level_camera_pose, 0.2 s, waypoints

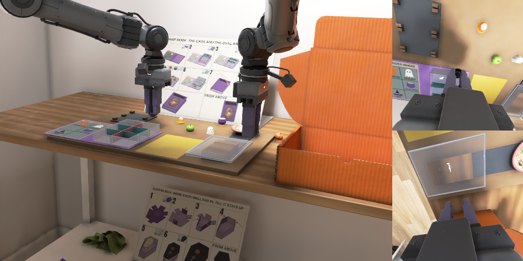R 142 289 1027, 0 100 0, 41 0 91, 28. L -117 301 1261, 0 100 0, 91 0 -41, 13. Base. Camera 376, 1 28 96, 100 -3 0
R536572507500600500541500591028 L471575565500600500591500459013 B500500500

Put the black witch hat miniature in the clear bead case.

L461575554500600500591500459010
